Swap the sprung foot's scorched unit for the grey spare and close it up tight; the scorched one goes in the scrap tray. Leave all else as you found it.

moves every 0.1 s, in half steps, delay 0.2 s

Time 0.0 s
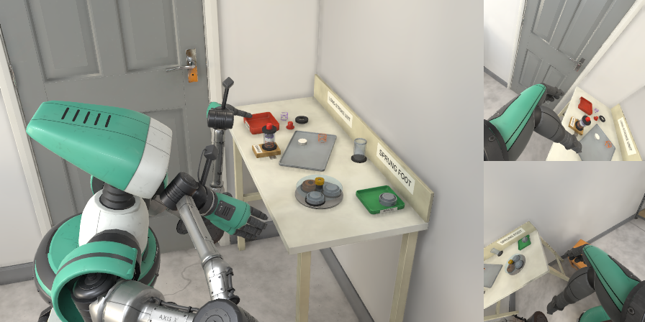C531 R489683502512560579588531463096t515488623i521606624m504606625r487607622l472604602e484668396 L484678627556543570579495439096t515512623i521394624m504394625r487393622l472396602e462739562

hold
R498494500 L498494500e504494490
R496480500500500498500e496486502 L498484500e509482472
R496468500e500490508 L496470500500500498500e510464456
R498460500e496488508 L496458498e506450452
R498452500e490474504 L496448498e506440454
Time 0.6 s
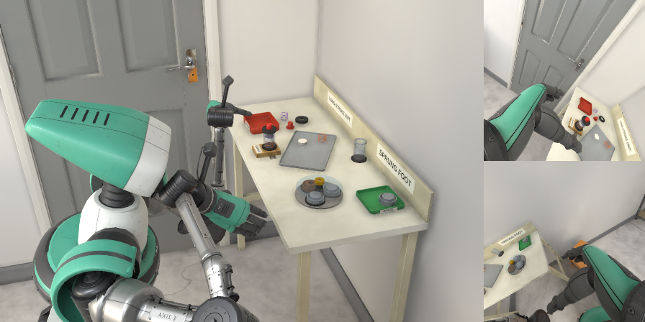C531 R489680502512560579588530463096t515488623i521606624m504606625r487607622l472604602e484666397 L483675627556543570579495439096t515512623i521394624m504394625r487393622l472396602e464735557

R498446500e486462499 L500446500e504436462
R498450500e484460497 L500450500e500440468
R500456500e484460497 L500456500e493446472
R502458500e484462495 L500458500e491448474
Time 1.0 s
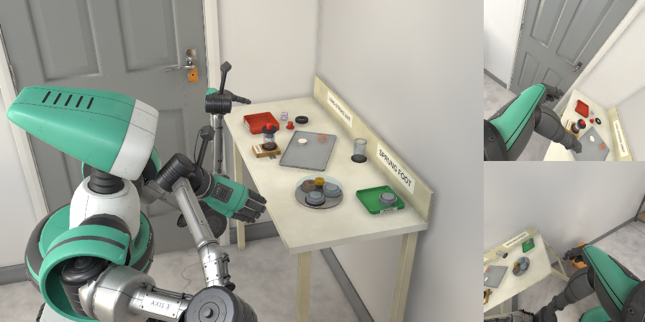C531 R488670502512560579588530463096t515488623i521606624m504606625r487607622l472604602e482661397 L483665627557543570579495440096t515512623i521394624m504394625r487393622l472396602e465726551

R500456500e484460495 L500456500e491448476
R500458500e486460495 L500458500e491448478
R500458500e486462497 L502458500e491448478
R500460498e486462497 L502460500e491450480
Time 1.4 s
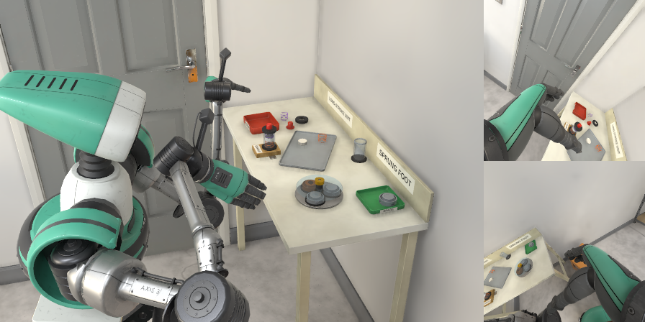C531 R488661502512560579588530464096t515488623i521606624m504606625r487607622l472604602e479653397 L483656627556543571579495440096t515512623i521394624m504394625r487393622l472396602e463714545

R502460498e486462497 L502460498e491450480
R502460500e488462497 L502460498e491450480
R502456500e490460500 L502456500e495446480
R500458500e490462500 L500458500e495448480
